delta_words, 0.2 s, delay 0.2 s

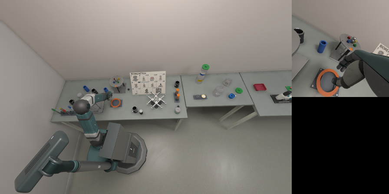R -493 1194 663, -16 99 -5, 20 8 98, 29, tips 15 26 125, 21 69 125, 4 71 125. Base. Camera 1380, -6 87 48, 100 7 0

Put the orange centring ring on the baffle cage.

R right 14 down 69 away 56 tipaway 14 ccw 7 tipright 7 open 1t500500500i500500500m500498500 B500500500
